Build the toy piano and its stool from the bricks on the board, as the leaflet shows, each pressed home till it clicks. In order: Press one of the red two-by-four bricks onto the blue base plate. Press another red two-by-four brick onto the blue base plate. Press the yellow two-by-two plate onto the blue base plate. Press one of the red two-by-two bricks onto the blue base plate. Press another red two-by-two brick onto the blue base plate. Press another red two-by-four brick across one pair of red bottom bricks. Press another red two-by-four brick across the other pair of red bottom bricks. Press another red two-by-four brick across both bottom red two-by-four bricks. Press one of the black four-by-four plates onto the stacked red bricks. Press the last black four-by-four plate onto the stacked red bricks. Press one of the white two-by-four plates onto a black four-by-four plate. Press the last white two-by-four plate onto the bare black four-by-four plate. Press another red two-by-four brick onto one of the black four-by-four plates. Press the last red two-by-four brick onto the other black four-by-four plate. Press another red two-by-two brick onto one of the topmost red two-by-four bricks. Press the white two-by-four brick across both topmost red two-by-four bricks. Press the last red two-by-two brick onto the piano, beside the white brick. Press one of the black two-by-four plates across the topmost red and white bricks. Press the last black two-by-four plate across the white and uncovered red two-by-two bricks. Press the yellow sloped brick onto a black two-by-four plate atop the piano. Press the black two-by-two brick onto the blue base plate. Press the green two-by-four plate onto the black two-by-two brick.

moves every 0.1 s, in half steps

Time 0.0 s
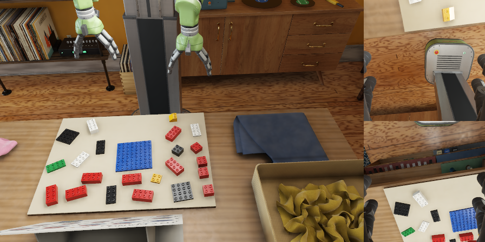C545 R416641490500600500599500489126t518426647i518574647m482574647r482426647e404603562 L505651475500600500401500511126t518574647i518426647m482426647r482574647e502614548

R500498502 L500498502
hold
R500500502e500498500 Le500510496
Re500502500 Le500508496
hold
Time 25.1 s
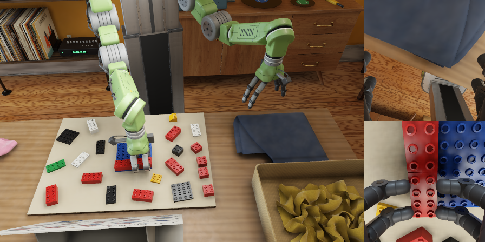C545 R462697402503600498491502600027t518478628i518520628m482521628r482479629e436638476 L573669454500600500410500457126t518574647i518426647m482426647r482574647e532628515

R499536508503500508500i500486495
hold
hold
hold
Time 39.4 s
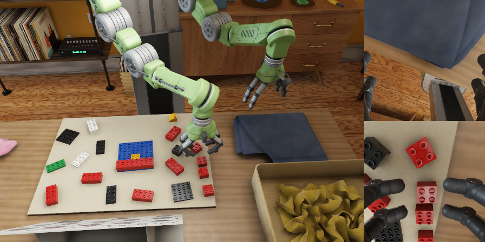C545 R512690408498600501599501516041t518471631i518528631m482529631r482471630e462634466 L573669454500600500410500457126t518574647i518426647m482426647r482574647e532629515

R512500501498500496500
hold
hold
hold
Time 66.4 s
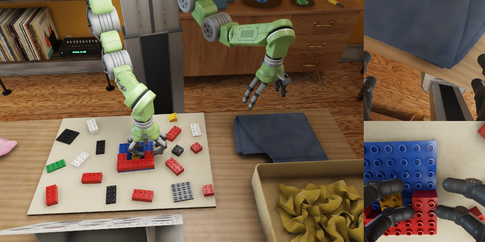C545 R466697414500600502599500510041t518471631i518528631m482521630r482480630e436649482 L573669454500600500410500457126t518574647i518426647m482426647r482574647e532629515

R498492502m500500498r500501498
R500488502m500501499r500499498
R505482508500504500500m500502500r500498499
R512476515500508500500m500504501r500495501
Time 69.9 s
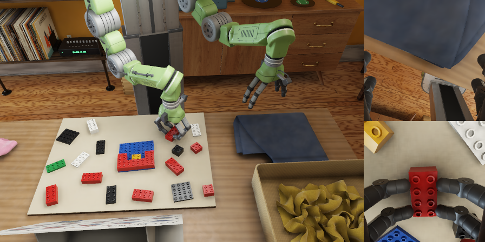C545 R487698437500600500583500444027t518478631i518521631m482521631r482479631e438655493 L573669454500600500410500457126t518574647i518426647m482426647r482574647e532629515

Rt500501499i500495498m500496498r500505498
Rt500502498i500494497m500494497r500506497
Rt500502498i500493498m500493497r500507497
Rt500503499
Ri500492497m500492497r500508497
R498498502t500504499i500491497m500491497r500509497
R498494502t500505498m500491496r500510496
R496484500i500490496m500490496r500511495
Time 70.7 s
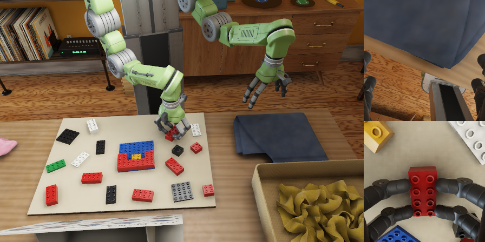C545 R487698438500600500583500444026t518478631i518519631m482520631r482479631e438655493 L573669454500600500410500457126t518574647i518426647m482426647r482574647e532629515

R492472497500498500500t500506497i500489495m500489495r500512494
R476464482500492500500i500490495m500490495
R457458468500486500500m500491496r500511495
R435458452500474500500i500491496
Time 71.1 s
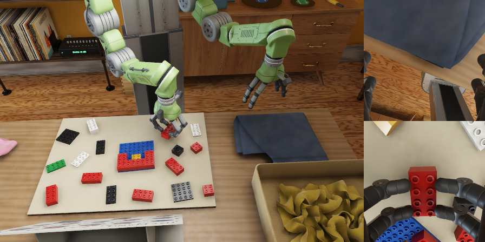C545 R484692435500600500585500447026t518478631i518519631m482520631r482479631e437652492 L573669454500600500410500457126t518574647i518426647m482426647r482574647e532629515

R419460438500464500500t500505497
R409472431500456500500r500510495
R405484429500452502500t500505498m500492496
R404494427498450502500
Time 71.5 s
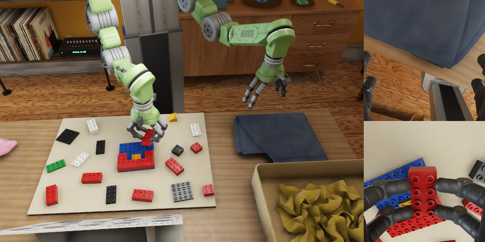C545 R467685422501600501596499473026t518478631i518519631m482520631r482479631e435647486 L573669454500600500410500457126t518574647i518426647m482426647r482574647e532629515

R407500429498452502500
R417510438498462500500i500492496
R433516448498472500500r500510496
R454516464498482502500
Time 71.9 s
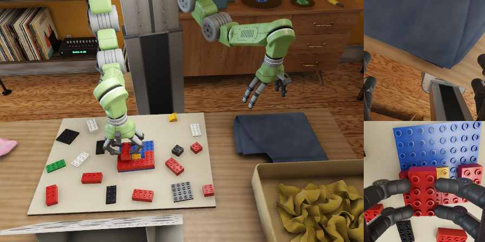C545 R447687406501600501600499506026t518478631i518519631m482520631r482479631e431645479 L573669454500600500410500457126t518574647i518426647m482426647r482574647e532629515

R472510479498490502500
R485504491
R494500499498498500500
hold
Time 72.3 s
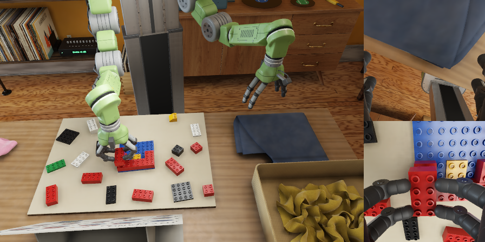C545 R443689403500600501599500510026t518478631i518519631m482520631r482479631e430645477 L573669454500600500410500457126t518574647i518426647m482426647r482574647e532629515

R500500502
hold
R502502502500502502500
R504506504
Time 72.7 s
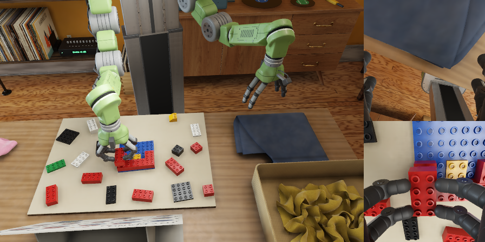C545 R443689403500600500599500510026t518478631i518519631m482520631r482479631e431645477 L573669454500600500410500457126t518574647i518426647m482426647r482574647e532629515

R504508504500502502500
R502506502
R500506502
R498508502
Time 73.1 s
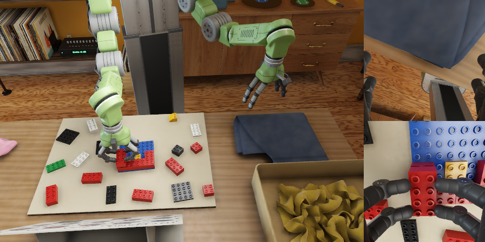C545 R444691403499600501600501509026t518478631i518519631m482520631r482479631e431645477 L573669454500600500410500457126t518574647i518426647m482426647r482574647e532629515

R498514502
R498524504
R498532504502500500500i500491496r500511495
R499540506504500500500t500507497i500489496m500489496r500512495
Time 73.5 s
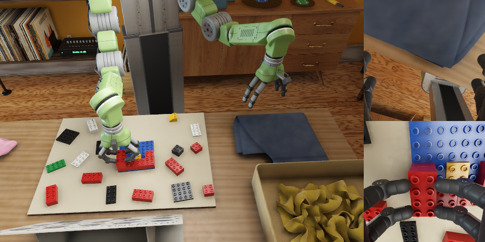C545 R444692403499600499600501510026t518478630i518520629m482520629r482478630e431646477 L573669454500600500410500457126t518574647i518426647m482426647r482574647e532629515

R499536506502500500500t500508497i500487495m500487495r500514495
R497536508500500500500t500510497i500485494m500485494r500517494
R497536508500500500500t500511497i500484494m500484494r500518493
hold
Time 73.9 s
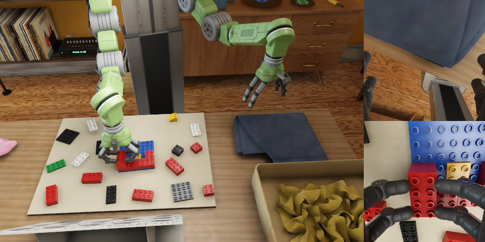C545 R444693403499600497600502510027t518477629i518520628m482520629r482478629e431647478 L573669454500600500410499457126t518574647i518426647m482426647r482574647e532629515

hold
R498518504t500506498i500490497m500490496r500511496
R500504502506500499500t500501500i500498500m500498500r500502500
R500502502t500499500i500501500m500501500r500499500
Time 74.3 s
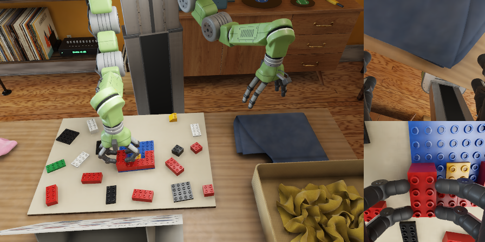C545 R444692403499600499600502510026t518477629i518519629m482520629r482478630e431647478 L573669454500600500410500457126t518574647i518426647m482426647r482574647e532629515

Rt500498499m500502500
R498500502t500497500i500503500m500503500r500498500
R498498502t500497500i500503500m500503500r500497500
R498492502t500496501i500506501m500506501r500494501
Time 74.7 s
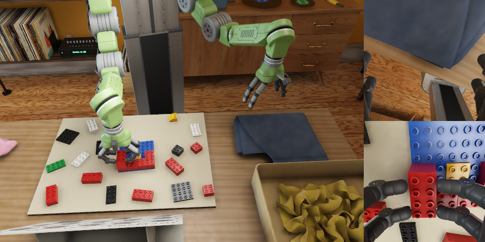C545 R444693403499600500600501510031t518474629i518522629m482522629r482476629e431647478 L573669454500600500410500457126t518574647i518426647m482426647r482574647e532629515

R498486502i500506501m500506501r500495501
R492478499t500498501r500497501
R481472492i500503501m500503501
R460472478502496500500i500502501
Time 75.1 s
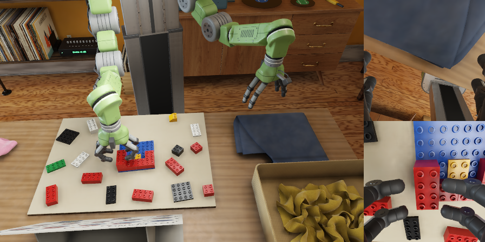C545 R442688402499600499600501510040t518471630i518527630m482528630r482472630e430645476 L573669454500600500410500457126t518574647i518426647m482426647r482574647e532629515

R436480466502494500500
R413490452500492500500
R398500446500490500500
R394506442498488500500
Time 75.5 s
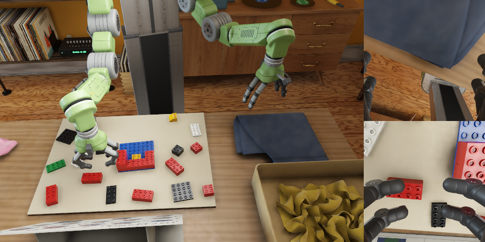C545 R425686393499600501599500516041t518471630i518528630m482528631r482472630e425641468 L573669454500600500410500457126t518574647i518426647m482426647r482574647e532629515

R392510440498486500500
R392510442498488500500
R396510444498488500500
R411508451498490500500
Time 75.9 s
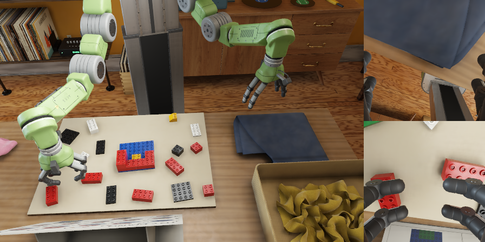C545 R402689380500600501597499525041t518471630i518528630m482528631r482472630e416634455 L573669454500600500410500457126t518574647i518426647m482426647r482574647e532629515

R428506461496494500500
R451502475496496502500
R471500487
R487500493
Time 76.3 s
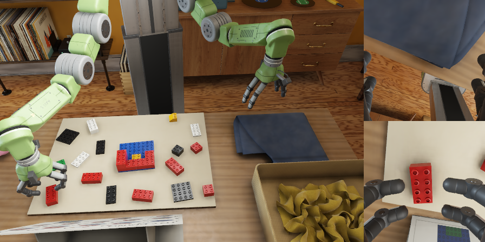C545 R391690374500600501596500528041t518471630i518528630m482528631r482472630e410629448 L573669454500600500410500457126t518574647i518426647m482426647r482574647e532629515

R496500500498500500500
hold
R502498502
R502500500
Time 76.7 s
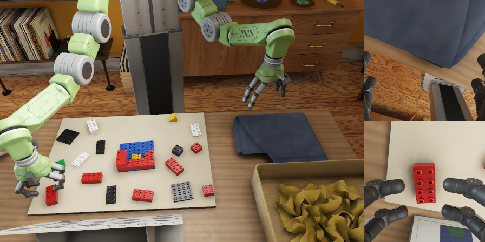C545 R390690373500600500596500528041t518471630i518528630m482528631r482472630e410629448 L573669454500600500410500457126t518574647i518426647m482426647r482574647e532629515

R504514498500496500500
R504530498500492500500
R504534500
R502528502
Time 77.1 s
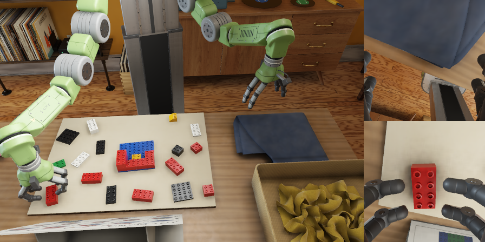C545 R391695372500600500595500532041t518471630i518528630m482528631r482472630e410629447 L573669454500600500410500457126t518574647i518426647m482426647r482574647e532629515

R500520502
R500512502
R500506502
hold
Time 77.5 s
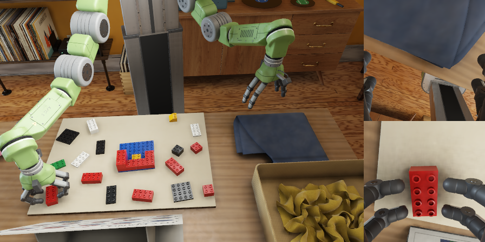C545 R391699372500600500595500532041t518471630i518528630m482528631r482472630e410630447 L573669454500600500410500457126t518574647i518426647m482426647r482574647e532629515

hold
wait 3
R502496504
hold
hold
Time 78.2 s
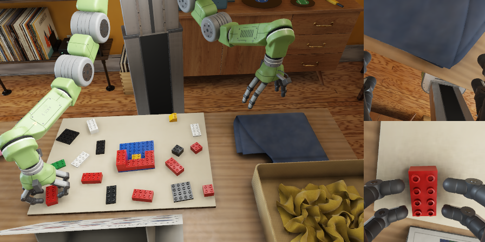C545 R391698372500600500595500532041t518471630i518528630m482528631r482472630e410630447 L573669454500600500410500457126t518574647i518426647m482426647r482574647e532629515

hold
Rt500506500i500495500m500495500r500505500
hold
Ri500495500m500495500
Ri500495500m500495500r500505500
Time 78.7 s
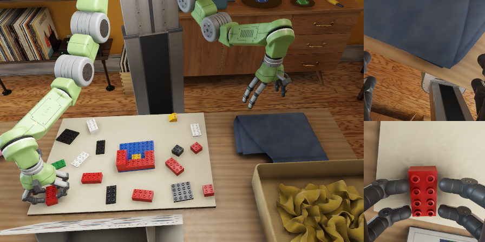C545 R391699372500600500595500532031t518477630i518523630m482524631r482476630e410630447 L573669454500600500410500457126t518574647i518426647m482426647r482574647e532629515

Ri500495500m500495500r500505500
Rt500502500
Rt500503500m500499500r500500501
Rt500499501i500499500r500501500
Rt500502499i500495498m500494498r500506498
hold
Rt500503499i500494498m500493498r500507498
Rt500503498i500493497m500493497r500508497
R500498504t500504498i500492497m500492497
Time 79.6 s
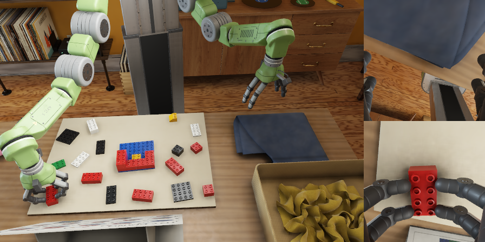C545 R391698372500600500595500532026t518478631i518520631m482520631r482479631e410630447 L573669454500600500410500457126t518574647i518426647m482426647r482574647e532629515

R500494504i500491496m500491496r500510496
R502486504t500505498m500490496
R506474503t500506497i500490495m500489495r500511495
R523464510r500512495
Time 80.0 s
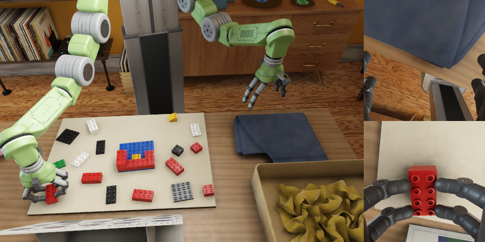C545 R391696373500600500595500532026t518478631i518520631m482520631r482479631e410630448 L573669454500600500410500457126t518574647i518426647m482426647r482574647e532629515

R544458522500502502500m500490495r500511495
R572458533500506500500i500490496
R595460543500508500500t500505497i500491496
R609466549502508500500m500491496
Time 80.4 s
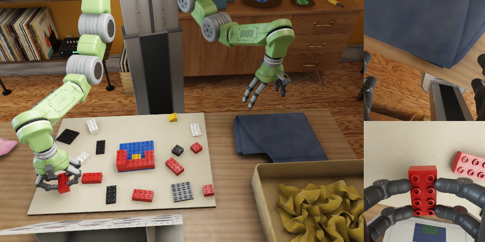C545 R405687379500600499596501528026t518478631i518520631m482520631r482479631e417635455 L573669454500600500410500457126t518574647i518426647m482426647r482574647e532629515

R614470551502508500500t500505498r500510496
R613472549502510500500
R615474549502512498500
R616478551502510498500
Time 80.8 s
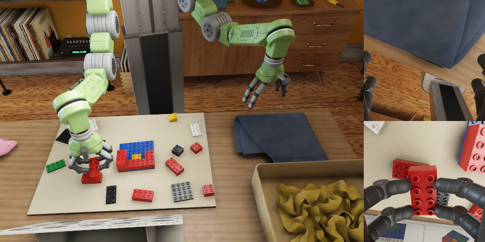C545 R429681389499600499598501521026t518478631i518520631m482520631r482479631e427639465 L573669454500600500410500457126t518574647i518426647m482426647r482574647e532629515

R616486553502510498500i500492497
R614500551502510500500
R612516551502510500500
R601528544502508498500
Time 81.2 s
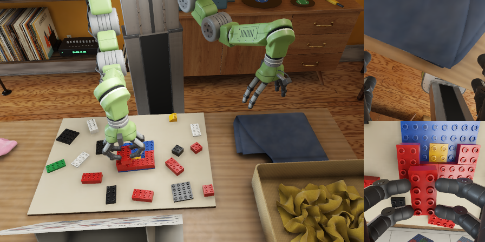C545 R453681400499600499599501514026t518478631i518520631m482520631r482479631e435641471 L573669454500600500410500457126t518574647i518426647m482426647r482574647e532629515

R580536536502506498500
R557532527t500504498m500492497r500509496
R536522519
R519510510
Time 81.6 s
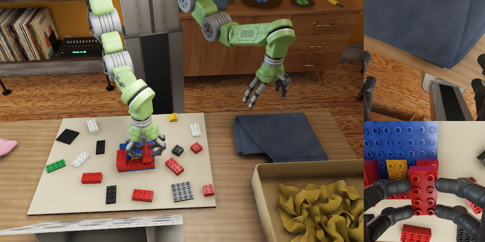C545 R466687405499600500599501511026t518478631i518520631m482520631r482479631e439645475 L573669454500600500410500457126t518574647i518426647m482426647r482574647e532629515

R507504505
hold
R498500502500502498500
hold
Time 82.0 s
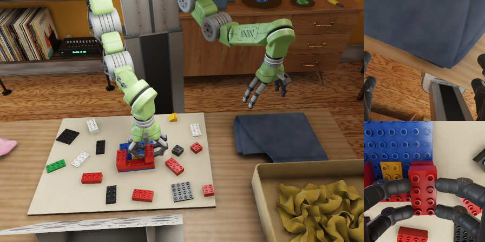C545 R468688406500600500599500511026t518478631i518520631m482520631r482479631e439646475 L573669454500600500410500457126t518574647i518426647m482426647r482574647e532629515

R498498502500500500500
hold
hold
R498504500
R496508498498502498500i500493497m500493497
